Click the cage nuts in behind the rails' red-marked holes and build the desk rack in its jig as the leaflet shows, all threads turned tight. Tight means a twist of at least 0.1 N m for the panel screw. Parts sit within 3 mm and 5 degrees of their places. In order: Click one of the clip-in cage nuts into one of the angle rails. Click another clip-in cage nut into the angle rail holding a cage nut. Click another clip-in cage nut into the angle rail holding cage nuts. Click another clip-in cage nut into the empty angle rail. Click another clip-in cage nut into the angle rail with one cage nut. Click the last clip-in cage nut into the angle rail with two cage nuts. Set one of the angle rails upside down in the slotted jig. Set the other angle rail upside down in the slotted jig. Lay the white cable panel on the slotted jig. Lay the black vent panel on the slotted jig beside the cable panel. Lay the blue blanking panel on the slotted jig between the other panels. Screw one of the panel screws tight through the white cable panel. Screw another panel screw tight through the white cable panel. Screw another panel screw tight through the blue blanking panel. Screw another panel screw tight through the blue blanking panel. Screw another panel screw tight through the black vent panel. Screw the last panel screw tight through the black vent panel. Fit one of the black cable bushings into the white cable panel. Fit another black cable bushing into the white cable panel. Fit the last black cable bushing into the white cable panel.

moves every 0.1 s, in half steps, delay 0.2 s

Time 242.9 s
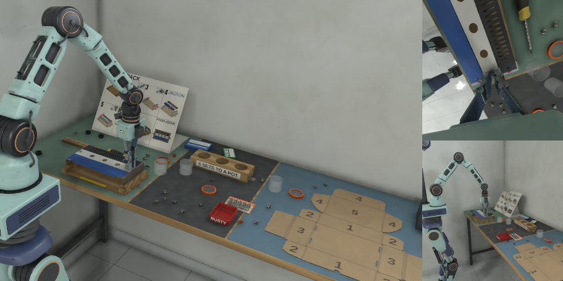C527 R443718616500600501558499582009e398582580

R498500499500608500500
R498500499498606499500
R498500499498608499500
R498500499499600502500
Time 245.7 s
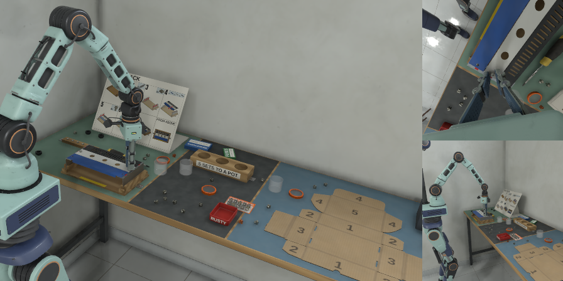C527 R443718616500600500451500587017e407580573

R500500500499396502500
R500500500500394500500
R500500500500394500500
R500500500500394500500
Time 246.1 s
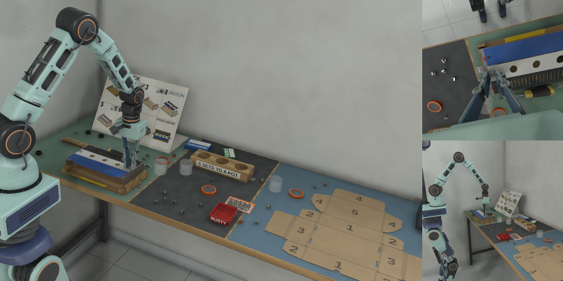C527 R443718616499600500404499527017e413581568

R500500500502394501500
R498502499502394501500
R500502500500396500500
R500500500500396500500
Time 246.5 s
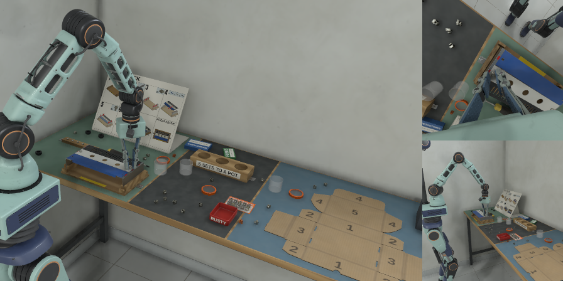C527 R443718616500600500413500451017e419581564

R500500500500396500500
R501500498500394500500
R500500500500394500500
R500500500500396500500
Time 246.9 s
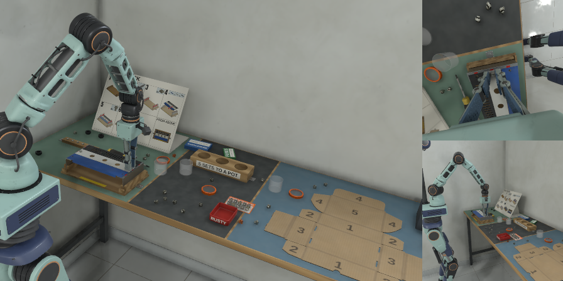C527 R443718616500600500473500404017e425583559

R500502500500396500500
R500500500502394501500
R500500500500396500500
R500500500500400500500
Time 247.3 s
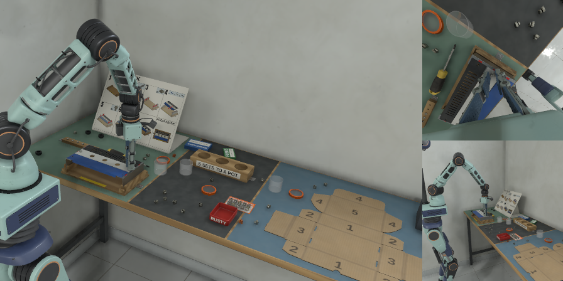C527 R443718616500600500550500413017e432586554

R499500502500424500500
R502500501500452500500
R500502500499476502500
hold
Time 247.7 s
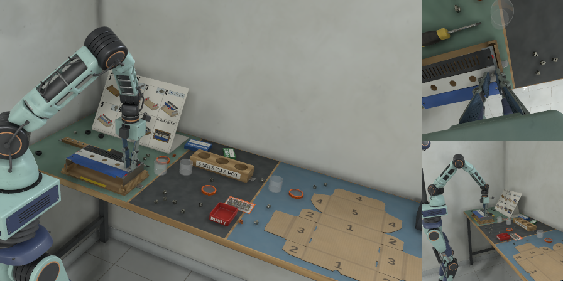C527 R443718616500600500595500469017e438590549

hold
hold
R500498500
R500498500500504500483
R500498500500516500500
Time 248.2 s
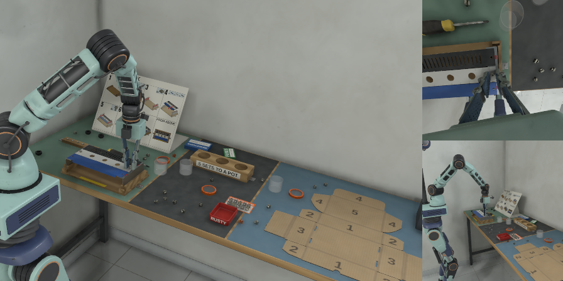C527 R443718616500600500597500476017e439591549

R499500502500534500500
R499500502500566500500
R499500502500592500500e475484518
R500500500500604500500
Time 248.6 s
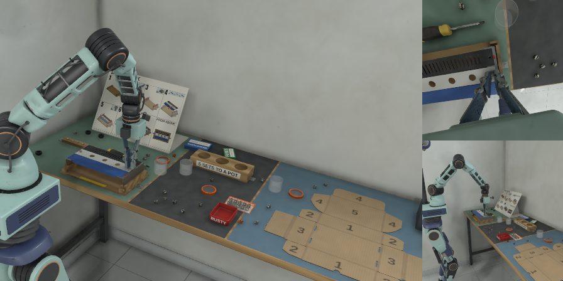C527 R443718616500600500593500464010e438590550

R500500500500606500500
R499500502498608499500
R499500502498608499500
R499500502498608499500
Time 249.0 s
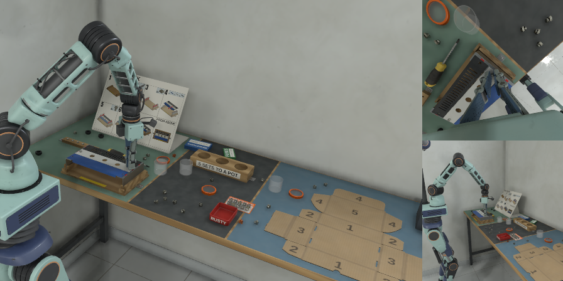C527 R443718616499600501545501410009e432586554

R500500500500608500500
R500500500500608500500
R499500502498606499500
R499500502498606499500
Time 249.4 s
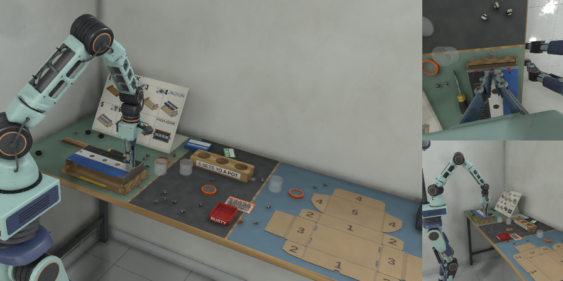C527 R443718616500600500466500406009e425583559

R499500502500606500500
R499500502500608500500
R499500502499608502500
R499500502499606502500
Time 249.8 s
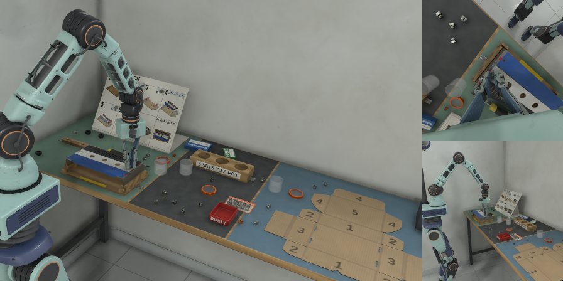C527 R443718616500600500405500468009e416581566

R499500502500606500500
R499500502500606500500
R499500502500608500500
R499500502500608500500
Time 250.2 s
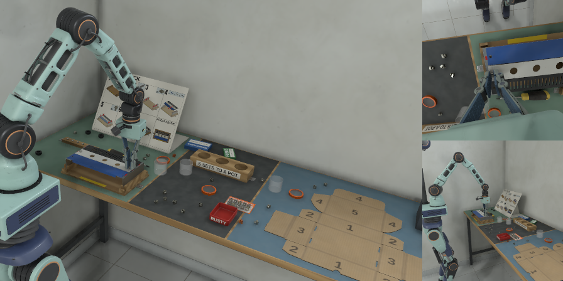C527 R443718616499600500407499537009e412581569

R500500500500608500500
R500500500500606500500
R500500500500608500500
R500500500500608500500
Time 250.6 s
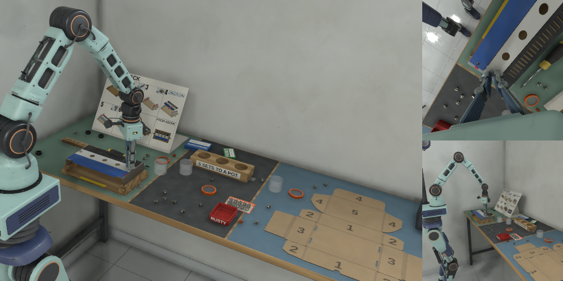C527 R443718616499600501462499593009e406581574

R500500500498608499500e476504520
R500500500498606499500
R500500500500606500500
R500500500500608500500
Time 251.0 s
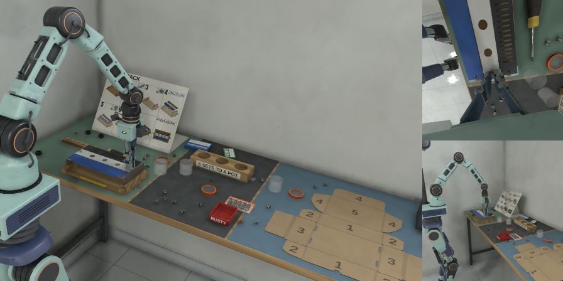C527 R443718616500600501541499591009e400581578

R498500499500608500500
R498500499500608500500
R498500499500608500500
R498500499497608501500
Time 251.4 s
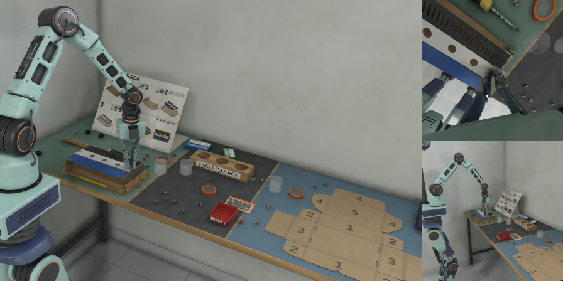C527 R443718616500600501594500535009e394583583

R497500501497598501500
R497500501500564500500
hold
hold
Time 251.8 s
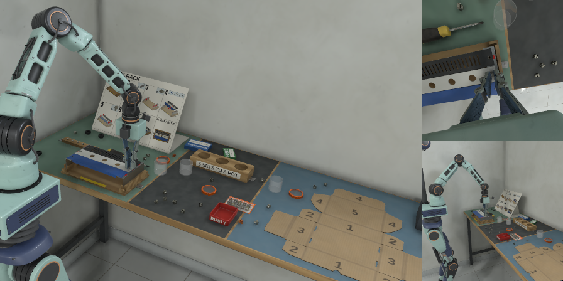C527 R443718616500600500588500453009e386587589

hold
R500500500499484502510
R500498500499464502508
R500498500500434500500
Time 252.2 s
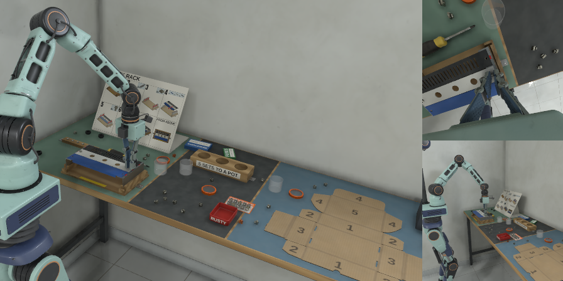C527 R443718616501600500586500449009e386587589

R500500500500408500500
R501502498500396500500
R500500500502394501500
R500500500500394500500
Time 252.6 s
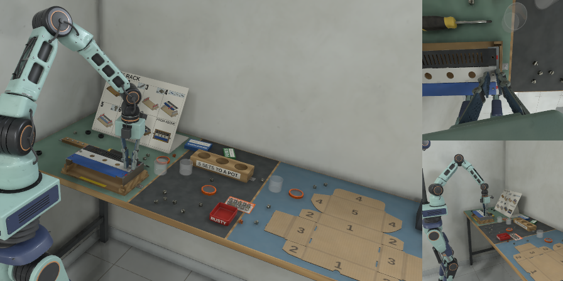C527 R443718616500600500600500492017e390585586

R500500500500394500500
R500500500499396502500
R501500498499394502500
R502500501500394500500
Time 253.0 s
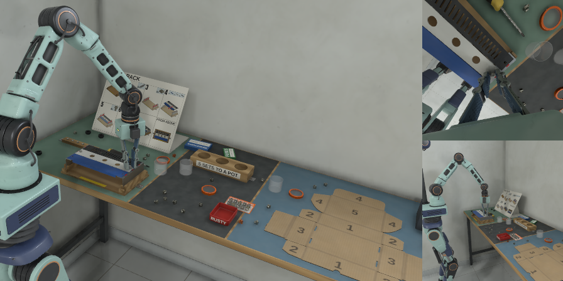C527 R443718616500600500569500572017e398582580

R500500500500396500500
R500500500500396500500
R500500500501394503500
R500500500501394503500
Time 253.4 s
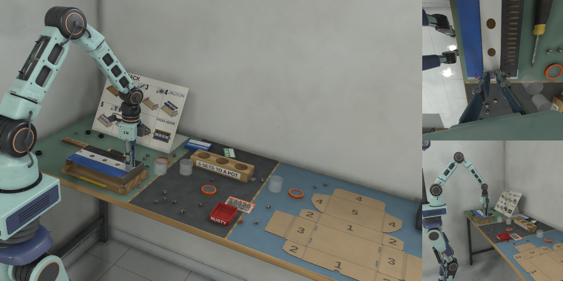C527 R443718616500600500507500600017e403581577

R500500500500394500500
R500500500500396500500
R500500500500396500500
R501500498500396500500
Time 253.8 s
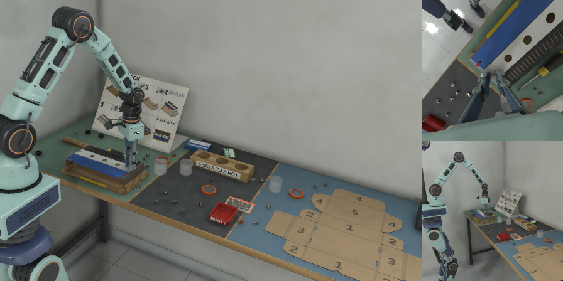C527 R443718616499600500434499575017e409581572

R500500500500396500500
R500500500500396500500
R500500500500396500500
R500500500499394502500
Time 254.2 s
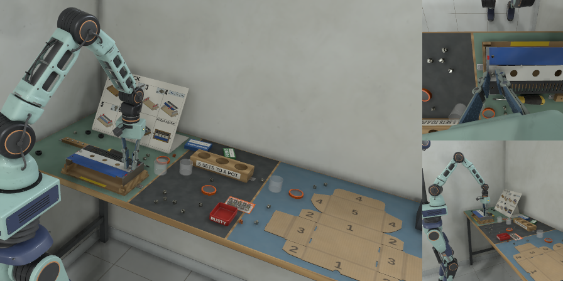C527 R443718616500600500400500506017e415581568

R500500500499396502500
R500502500502394501500
R500500500502394501500
R500500500500394500500
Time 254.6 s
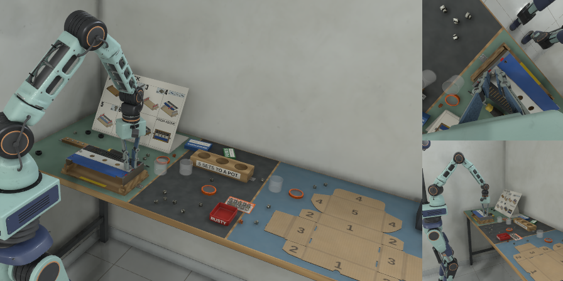C527 R443718616500600499425499434017e421582563

R500500500500396500500
R500500500500396500500
R500500500500394500500
R500502500500394500500
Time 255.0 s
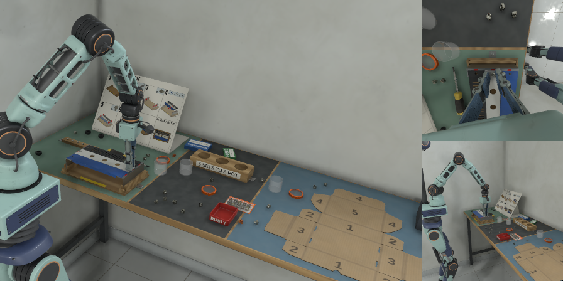C527 R443718616500600500504500400017e429585557

R500502500502396501500
R499500497501396503500
R500500500500400500500e536524472
R500500500500422500500
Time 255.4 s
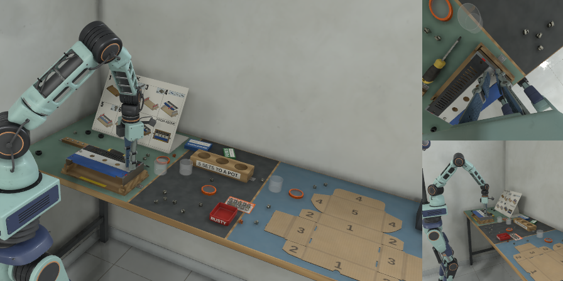C527 R443718616500600500567500426017e434587553

R500500500500450500500
R500500500500476500500
hold
hold
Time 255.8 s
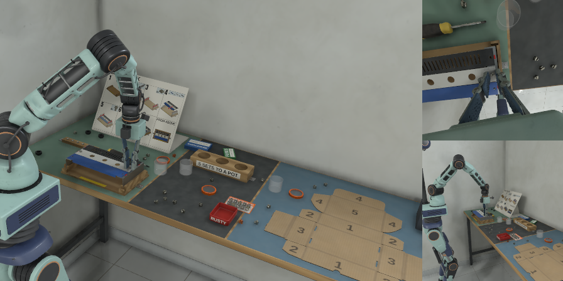C527 R443718616500600500597500476017e439592549

hold
R500500500500516500483
R500500500500536500500
R499500502500566500500
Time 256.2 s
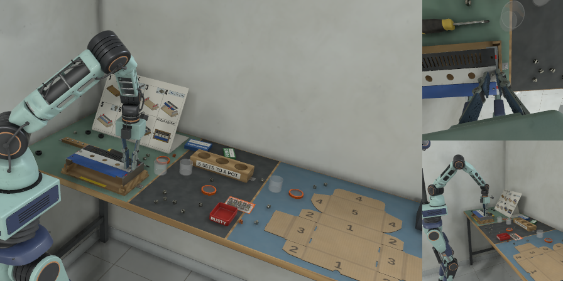C527 R443718616500600500597500476017e439592549

R500500500500594500500
R500500500500606500500
R500500500500608500500
R500500500498608499500
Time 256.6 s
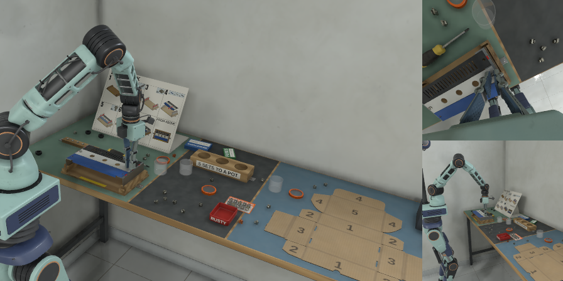C527 R443718616500600500570500429009e436589551

R500500500498608499500
R500500500500606500500
R500500500500606500500
R500500500498608499500
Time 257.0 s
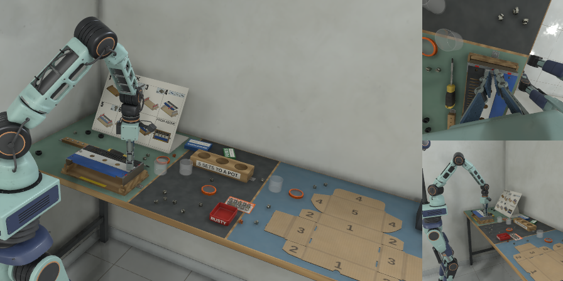C527 R443718616500600500497500400009e429585557

R500500500497610501500
R500500500500606500500
R500500500500608500500
R500500500498608499500
